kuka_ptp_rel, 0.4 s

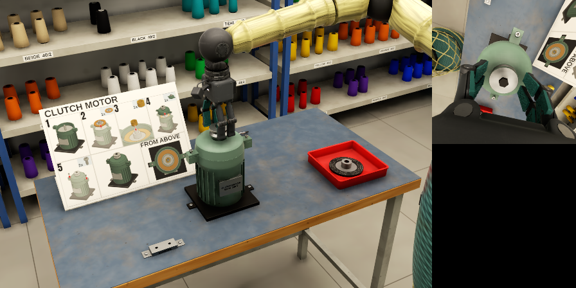R joints 107 27 75 95 104 81 -5, 766 -11 243, 0 0 -100, 94 -34 0, 72. Torso joints 621. Base. Camera -16 837 882, 59 -63 -52, -74 -67 -3

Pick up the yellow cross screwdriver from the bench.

PTP_REL {A1 2.30, A2 0.54, A3 1.01, A4 -3.49, A5 2.51, A6 3.09, A7 -3.86}
GRIP(54.4)
